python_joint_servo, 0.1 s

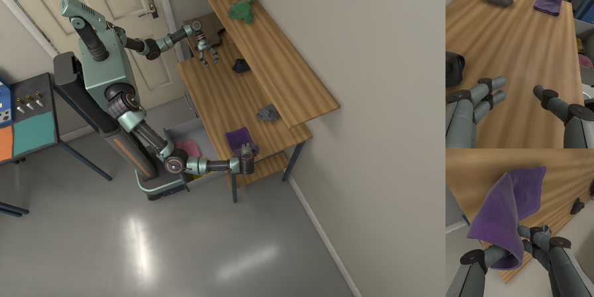R joints 25 44 60 83 -87 -104, 560 -442 916, 31 62 -72, 1 75 66, 0, tips 0 -12 146, 12 4 146, -12 7 147. L joints 29 19 70 65 -96 17, 579 219 910, 9 -72 -68, -96 -24 12, 39, tips 0 28 145, 12 -28 146, -12 -27 147. Torso joints 746. Base. Camera 297 -984 2148, 10 43 -90, 94 -35 -6
right.servo_j([0.435, 0.765, 1.041, 1.446, -1.521, -1.812])
right.gripper.move(0.000)
right.move_thumb(0.000, -0.012, 0.146)
right.move_index(0.012, 0.004, 0.146)
right.move_middle(-0.012, 0.007, 0.147)
left.servo_j([0.501, 0.339, 1.228, 1.127, -1.676, 0.303])
left.gripper.move(0.039)
left.move_thumb(0.000, 0.028, 0.145)
left.move_index(0.012, -0.028, 0.146)
left.move_middle(-0.012, -0.027, 0.147)
torso.move(0.746)
base.move(0.000, 0.000, 0.000)

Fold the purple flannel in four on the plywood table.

right.servo_j([0.470, 0.772, 0.978, 1.438, -1.538, -1.854])
right.move_thumb(0.000, 0.012, 0.132)
right.move_index(0.012, -0.013, 0.137)
right.move_middle(-0.012, -0.013, 0.137)
left.servo_j([0.500, 0.339, 1.230, 1.128, -1.677, 0.303])
left.move_index(0.012, -0.028, 0.147)
base.move(0.000, 0.012, 0.000)
